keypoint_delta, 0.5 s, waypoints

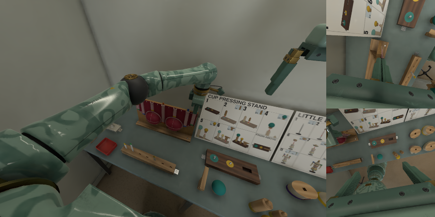R 310 137 199, 0 100 0, 93 0 -37, 110. L 171 397 419, 1 100 1, -38 1 -92, 1. Base. Head 22 42. Camera 636, 0 67 74, 100 0 0

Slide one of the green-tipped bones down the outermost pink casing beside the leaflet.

R500500500 L500497500492500481508499520 B500500500 E499499
